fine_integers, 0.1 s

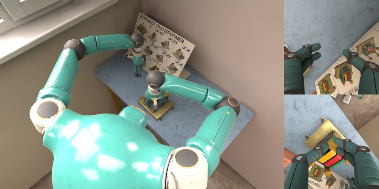R 336 -34 115, 9 3 -100, -40 92 0, 13, tips 0 -15 145, 12 14 146, -12 16 147. L 541 135 76, -1 0 -100, 98 18 0, 49, tips 0 34 146, 12 -32 147, -12 -32 147. Base. Camera -96 -183 916, 48 24 -84, 37 -93 -6
33616,-3437,11500,-6242,29818,242,1285,0,-1499,14479,1152,1369,14637,-1151,1622,14677,54086,13519,7614,-20098,-24078,26,4907,0,3399,14571,1151,-3201,14674,-1152,-3234,14660,0,0,0

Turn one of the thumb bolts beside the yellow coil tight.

33710,-3396,11604,-8496,29233,91,1727,0,-1802,14476,1152,1668,14633,-1152,1971,14674,54115,13534,7593,-20126,-24049,30,4907,0,3394,14562,1152,-3204,14632,-1152,-3313,14652,5,6,0
